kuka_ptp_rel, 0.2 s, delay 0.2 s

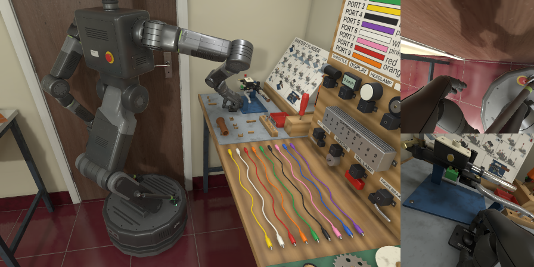R joints 70 60 -115 110 24 -73 141, 403 -362 828, 15 8 -98, 50 -86 0, 25, tips 16 19 107, 16 74 108, 7 43 70, -10 41 62, -21 39 56. L joints -44 6 1 76 3 -39 89, -70 258 531, -11 -55 -83, 5 -84 54, 96, tips 15 12 123, 21 -106 124, 4 -106 125, -13 -107 122, -28 -104 102. Torso joints 384. Base. Camera -740 -973 1484, 68 50 -54, 59 -81 0

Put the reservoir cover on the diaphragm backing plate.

R: PTP_REL {A1 1.59, A2 1.31, A3 1.06, A4 3.91, A5 1.13, A6 -2.74, A7 -1.48}
R: GRIP(10.0)
R: SET_thumb({thumb_x 0.0, thumb_y 2.0, thumb_z -0.4})
R: SET_index({index_x 0.0, index_y -0.5, index_z -0.9})
R: SET_middle({middle_x 0.0, middle_y 0.1, middle_z -1.6})
R: SET_ring({ring_x 0.0, ring_y -0.1, ring_z -1.0})
R: SET_little({little_x -0.2, little_y 1.0, little_z -0.8})
